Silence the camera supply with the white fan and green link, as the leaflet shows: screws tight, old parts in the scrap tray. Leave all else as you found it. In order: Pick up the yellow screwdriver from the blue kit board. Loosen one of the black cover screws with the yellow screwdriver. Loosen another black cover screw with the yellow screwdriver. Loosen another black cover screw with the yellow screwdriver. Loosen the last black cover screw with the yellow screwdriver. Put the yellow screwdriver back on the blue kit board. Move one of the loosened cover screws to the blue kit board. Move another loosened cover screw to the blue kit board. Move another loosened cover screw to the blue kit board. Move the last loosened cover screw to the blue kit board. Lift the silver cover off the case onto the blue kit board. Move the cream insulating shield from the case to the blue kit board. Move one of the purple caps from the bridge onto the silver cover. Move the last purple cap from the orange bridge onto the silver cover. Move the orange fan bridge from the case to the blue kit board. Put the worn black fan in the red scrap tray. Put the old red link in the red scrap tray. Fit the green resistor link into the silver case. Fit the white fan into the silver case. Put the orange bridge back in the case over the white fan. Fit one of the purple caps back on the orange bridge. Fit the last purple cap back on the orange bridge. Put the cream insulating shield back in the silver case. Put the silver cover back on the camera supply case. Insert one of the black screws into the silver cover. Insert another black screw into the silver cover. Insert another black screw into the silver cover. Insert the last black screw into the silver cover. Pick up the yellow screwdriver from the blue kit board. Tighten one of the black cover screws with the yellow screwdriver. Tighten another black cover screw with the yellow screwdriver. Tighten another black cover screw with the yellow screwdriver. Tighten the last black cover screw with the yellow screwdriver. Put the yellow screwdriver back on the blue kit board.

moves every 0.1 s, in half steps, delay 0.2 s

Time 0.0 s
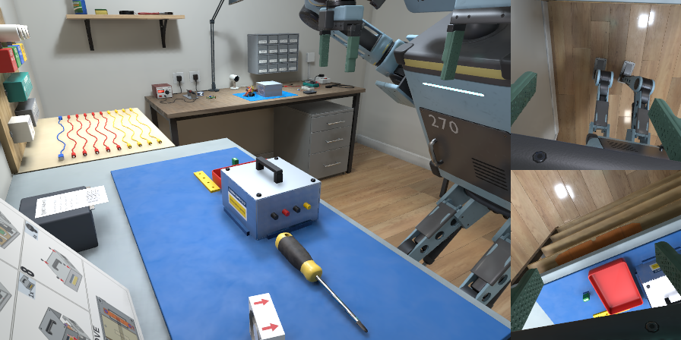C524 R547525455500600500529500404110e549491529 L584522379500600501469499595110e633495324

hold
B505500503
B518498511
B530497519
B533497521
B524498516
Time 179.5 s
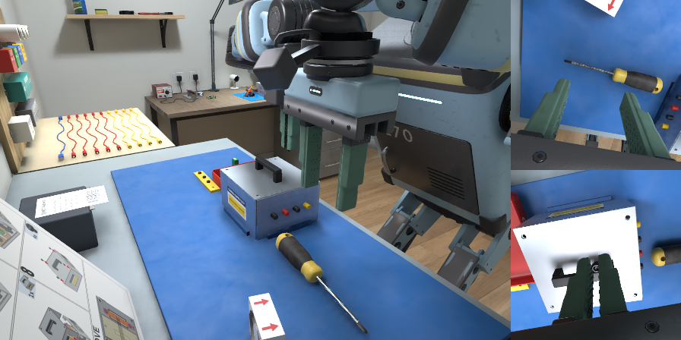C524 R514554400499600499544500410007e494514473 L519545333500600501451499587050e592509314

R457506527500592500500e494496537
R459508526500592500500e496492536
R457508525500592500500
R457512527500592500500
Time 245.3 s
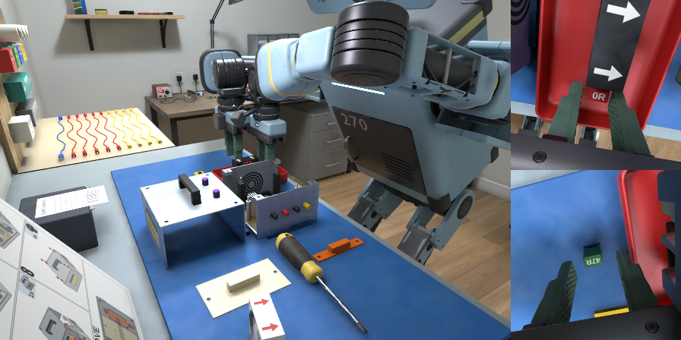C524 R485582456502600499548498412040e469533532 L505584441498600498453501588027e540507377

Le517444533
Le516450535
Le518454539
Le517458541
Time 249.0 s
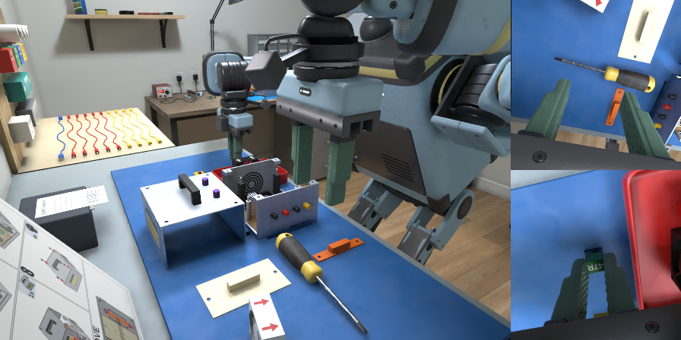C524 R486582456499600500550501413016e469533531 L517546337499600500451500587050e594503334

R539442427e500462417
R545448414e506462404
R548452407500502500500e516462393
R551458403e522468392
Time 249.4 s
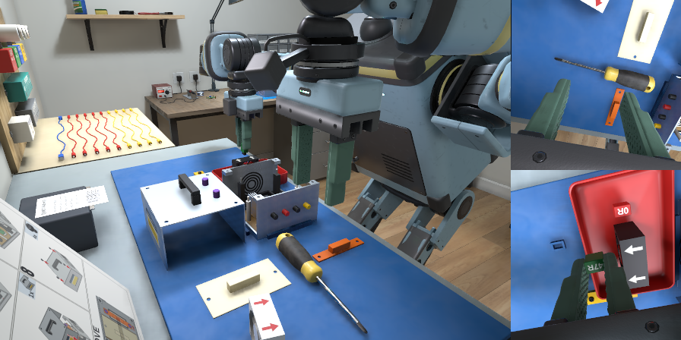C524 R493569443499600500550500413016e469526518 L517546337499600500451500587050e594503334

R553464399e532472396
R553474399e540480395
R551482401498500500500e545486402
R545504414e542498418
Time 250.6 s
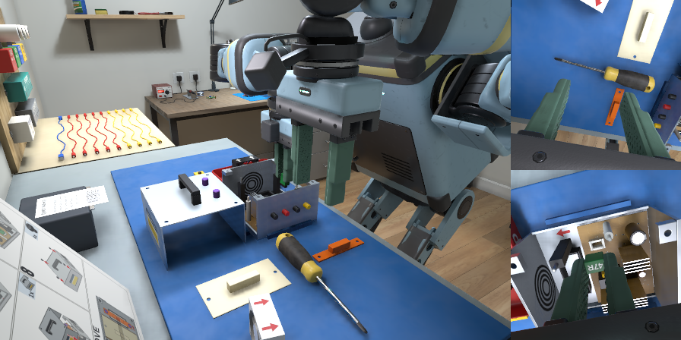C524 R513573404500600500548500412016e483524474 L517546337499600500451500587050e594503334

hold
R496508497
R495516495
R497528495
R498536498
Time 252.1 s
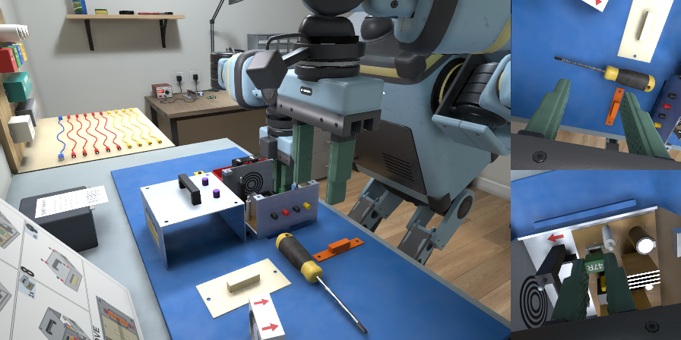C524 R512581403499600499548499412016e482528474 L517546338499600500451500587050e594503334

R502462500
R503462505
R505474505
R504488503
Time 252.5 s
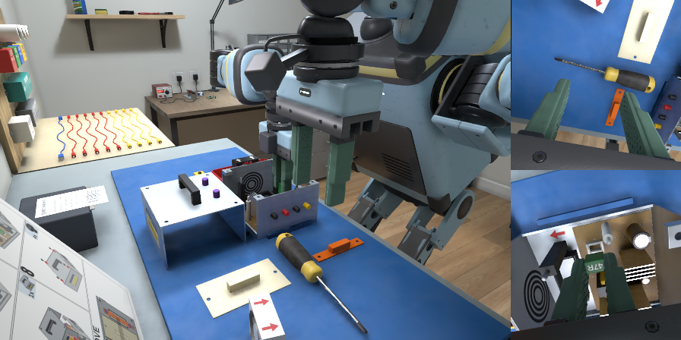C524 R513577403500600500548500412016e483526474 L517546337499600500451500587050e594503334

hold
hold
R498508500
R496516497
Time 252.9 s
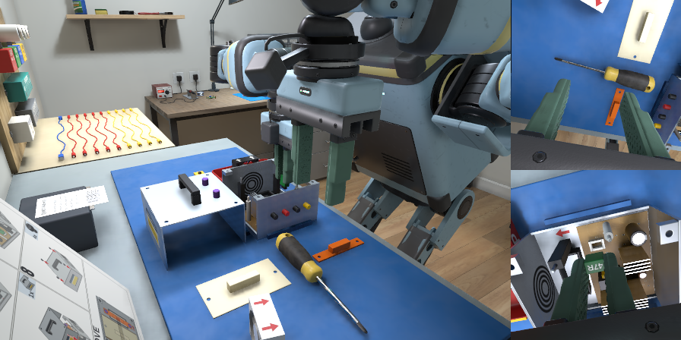C524 R513573404500600500548500412016e483524474 L517546337499600500451500587050e594503334

R498528498
R500534498
R500530498
R500524500
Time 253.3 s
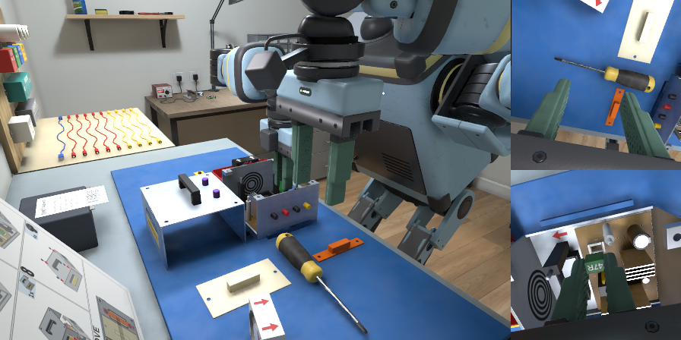C524 R513578403500600500548500412016e482526474 L517546337499600500451500587050e594503334

R500520500
R500520500
R500522500
hold
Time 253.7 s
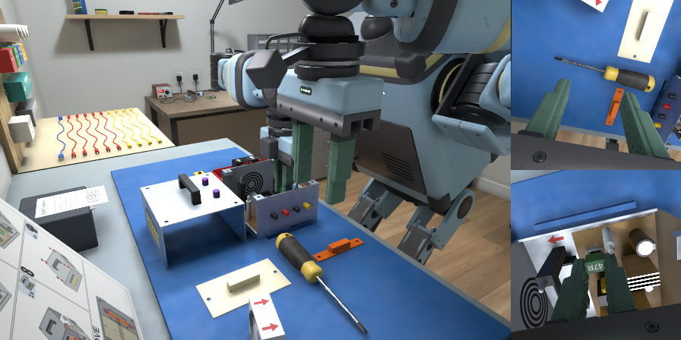C524 R513581403499600499548500412016e482529474 L517546338499600500451500587050e594503334

hold
R500512500
R500500500
R500480500
R500460500
R501462504
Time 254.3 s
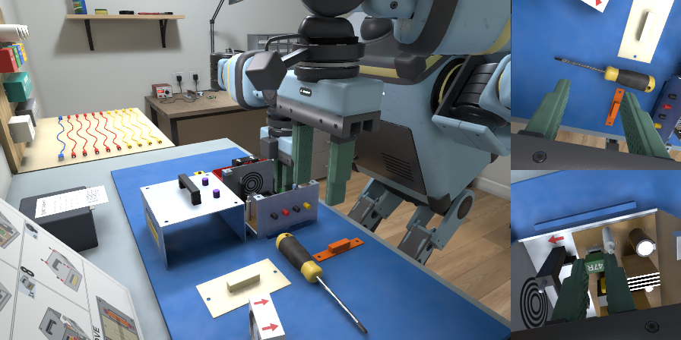C524 R513581403499600499548500412016e482528474 L517546337499600500451500587050e594503334

R503474505
R502488502
R500496500
hold
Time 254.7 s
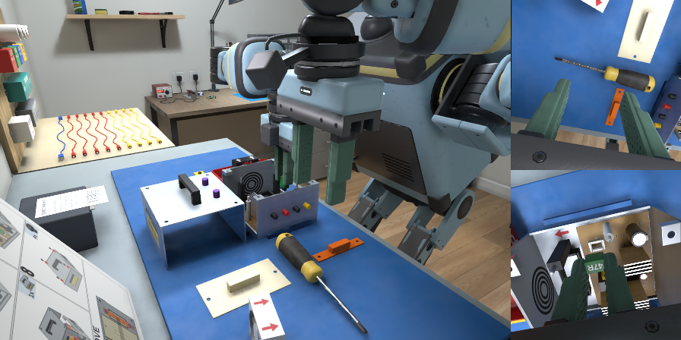C524 R513574404500600499548500412016e483525474 L517546337499600500451500587050e594503334

hold
R496508497
R493518493
R495528495
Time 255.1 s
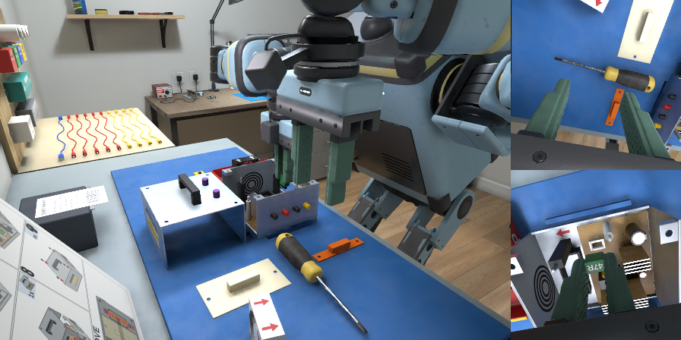C524 R513573404500600499548500412016e483524474 L517546337499600500451500587050e594503334

R500534498
R500532500
R500526500
R500520500
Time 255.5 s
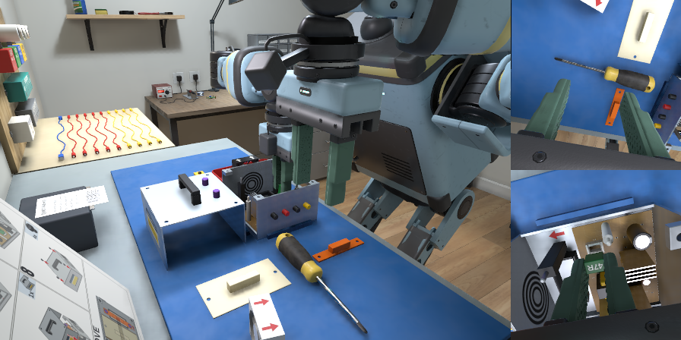C524 R512580403500600500548500412016e483528474 L517546337499600500451500587050e594503334

R500524500
hold
hold
R500512500
R500500500
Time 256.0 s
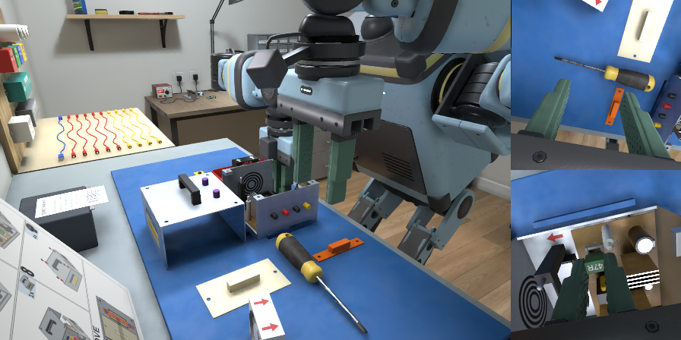C524 R512581403499600499548500412016e483529474 L517546338499600500451500587050e594503334

R500480500
R502460500e502470502
R503460505
R505474507
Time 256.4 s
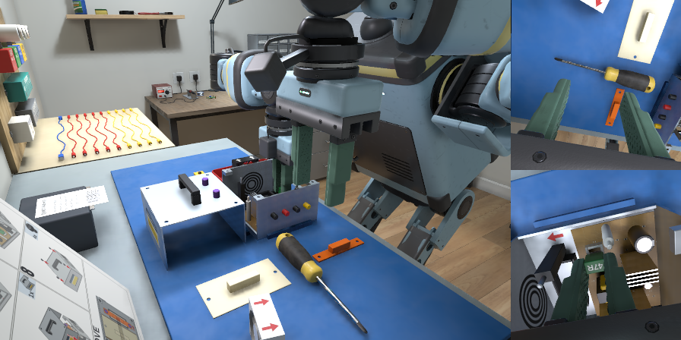C524 R512579403500600500548500412016e482528474 L517546337499600500451500587050e594503334

R503490505
hold
R500500500
hold
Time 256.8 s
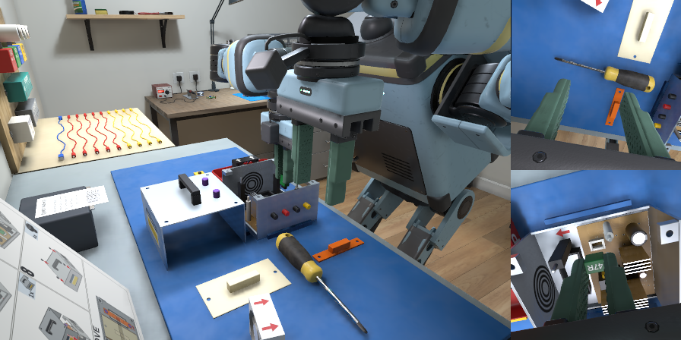C524 R513573404500600499548500412016e483524474 L517546337499600500451500587050e594503334

hold
R500508498
R501518496
R499528496
R500534498
R500532500
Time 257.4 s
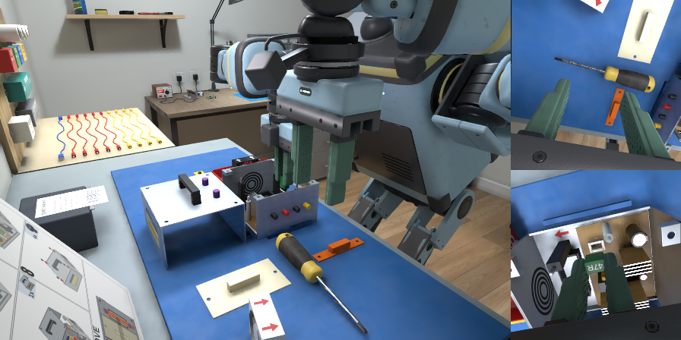C524 R513575403500600500548500412016e483525474 L517546337499600500451500587050e594503334

R500524500
R500520500
R500520500
hold
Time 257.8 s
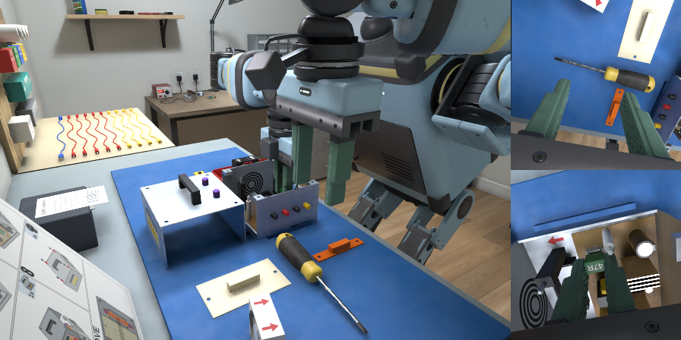C524 R513581403500600500548500412016e482528474 L517546337499600500451500587050e594503334

R500512500
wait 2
R500502500
R500488500
R500470500
R500454500
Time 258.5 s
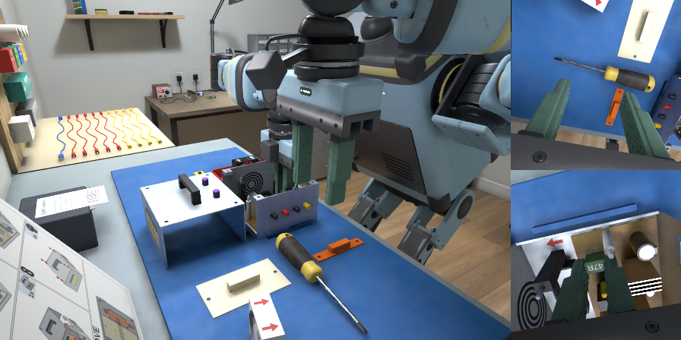C524 R513582403500600500548500412016e482529474 L517546337499600500451500587050e594503334

R500462502
R499474504
R499488504
R500496502
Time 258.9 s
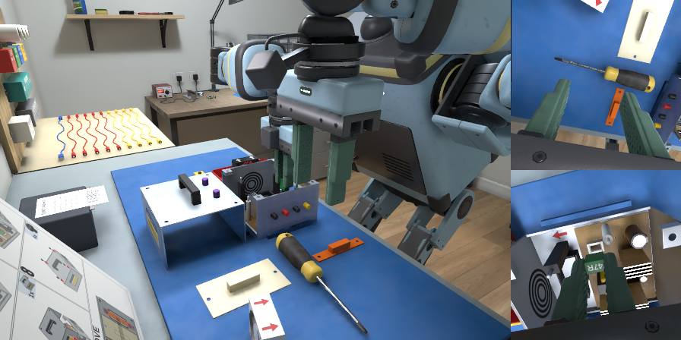C524 R513575403499600499548500412016e483525474 L517546337499600500451500587050e594503334

hold
hold
R500502498502500498500
R500502498503500494500
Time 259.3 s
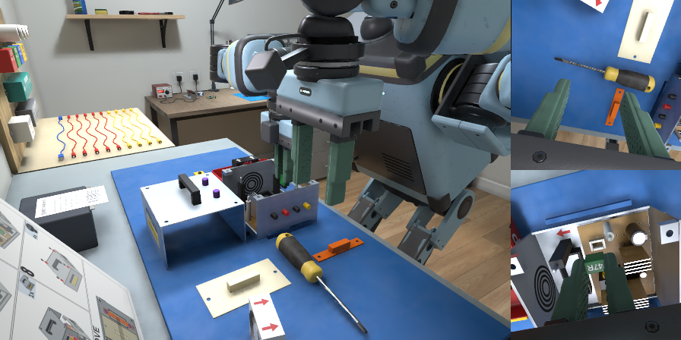C524 R513573404500600500548500412016e483524474 L517546337499600500451500587050e594503334

R498504498506500489500
R498508498508500487500
R499520496506500491500
R500532498
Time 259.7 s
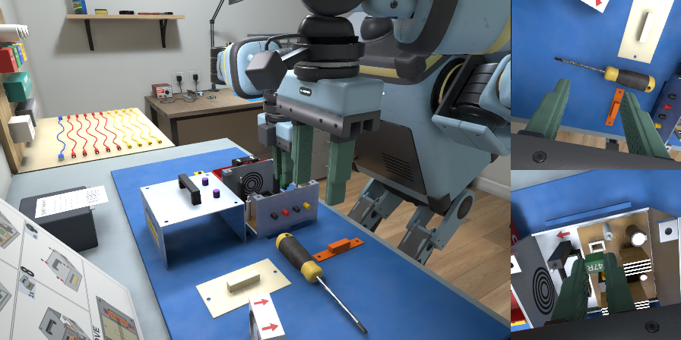C524 R513574403505600503548500412016e483525474 L517546337499600500451500587050e594503334

R502532500500500498500
R500526500
R500520500
R500516500
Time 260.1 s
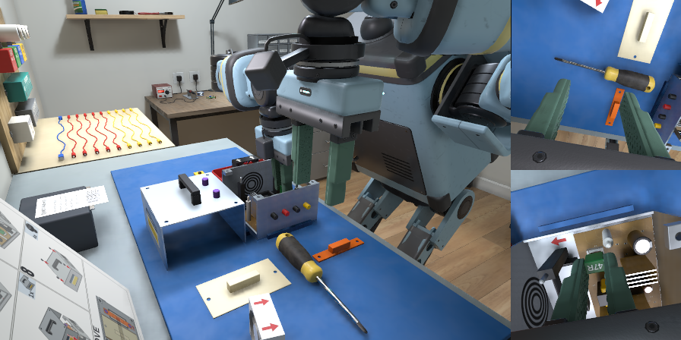C524 R513580403509599505548500412016e483529473 L517546337499600500451500587050e594503334

hold
hold
hold
R500510500
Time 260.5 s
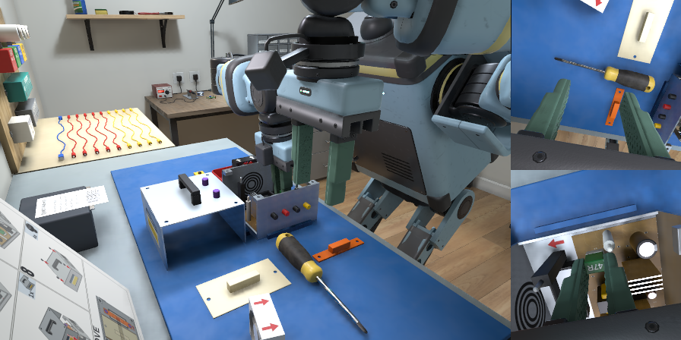C524 R513582403509599505548500412016e483531473 L517546337499600500451500587050e594503334

R500518500
R500526500
R500532500
R502532500
hold
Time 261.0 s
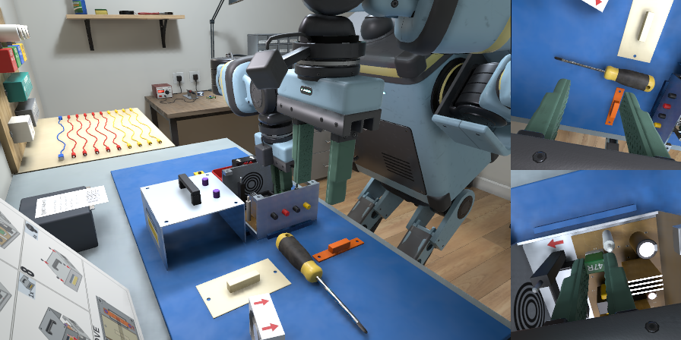C524 R513583403509599504548500412016e483531473 L517546338499600500451500587050e594503334

hold
R502524500
R502516500
R502506500
R502498500
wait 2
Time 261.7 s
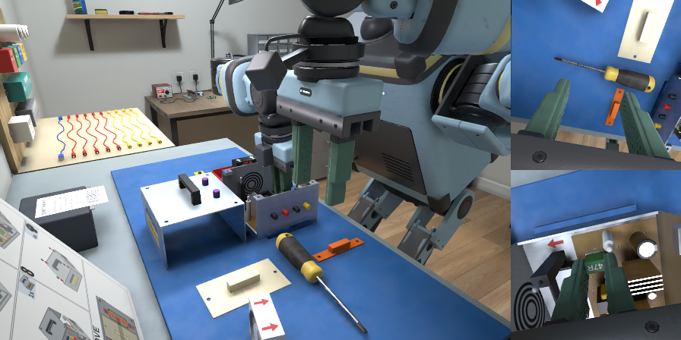C524 R513583403509599505548500412016e483531473 L517546337499600500451500587050e594503334

R502496500500500500510 L498502498500496500500
R502496500500500500506 L497506495500490500500
R502486500 L493512491500480500500
R502470500 L490516488500472500500
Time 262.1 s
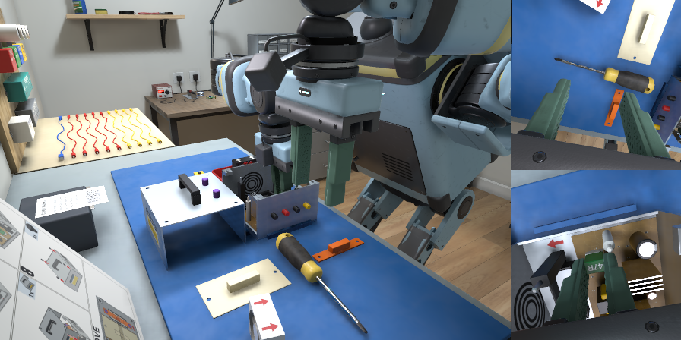C524 R513583403509600505548500412016e483531473 L517546337499600500449500586050e594503334

R500448500 L485522483500462500500
R498438502500500500527 L481526479500454500500
R496434501 L478530476500450500500
R491432507 L478530476500448500500e479506505
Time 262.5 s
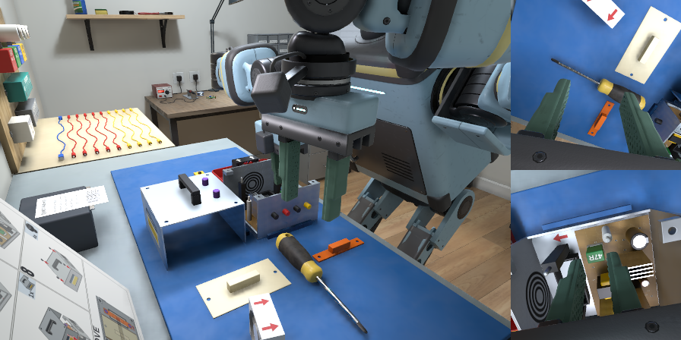C524 R513575403509600505548500412022e483528473 L514550334499600500429499571050e592504334

R474440522500500502500 L478530474500446500500e479502507
R453454541 L478530474500446500500
R434462556499500504500 L478530476500446500500
R423468562e469468576 L476530476500446500500
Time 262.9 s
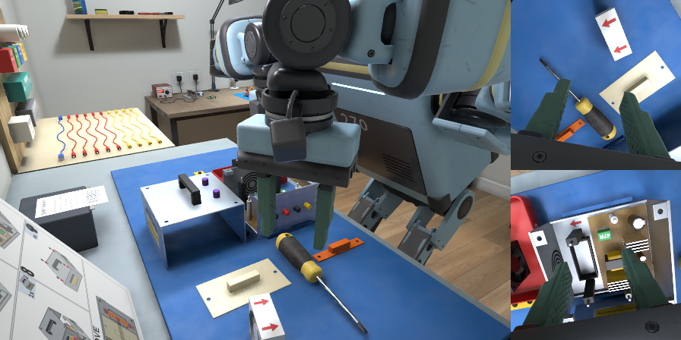C524 R509561407508600504548500412049e482521475 L509557328500600500407499537050e587505335

R420472568499500504500e474456585 L478528476500448500500
R417474571499500504500 L482528477500452500500
R415476571497500504500 L485524481498458500500
R415478571497500504500e481496578 L486518486498468500500
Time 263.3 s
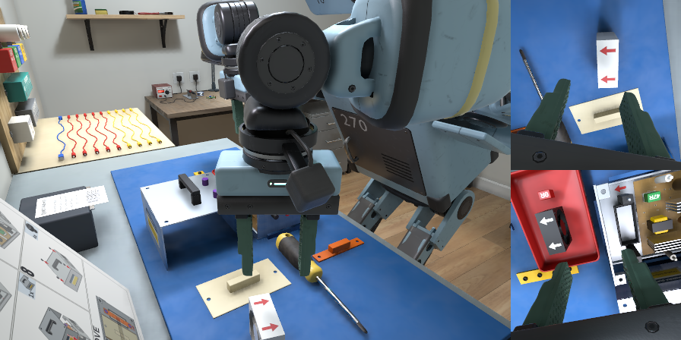C524 R492554421505600503548500412049e476514491 L504563323500600501400500497050e581508336

R415482573499500504500e491478580 L489512490500478500500
R415484571499500504500e496480574 L493506493500488502500
R415484571499500504500e497494568 L498506498500494500500
R417486571499500504500e497504564
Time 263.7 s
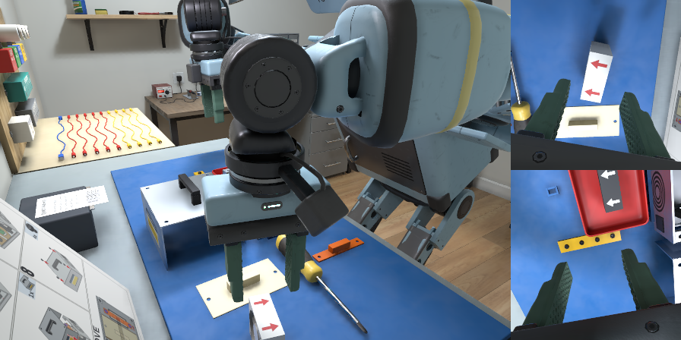C524 R474549437503600501548500412049e472511509 L502567320500600500403500475050e577510337

R424488564499500504500e499502553
R438490552499500504500
R456492535
R474496522
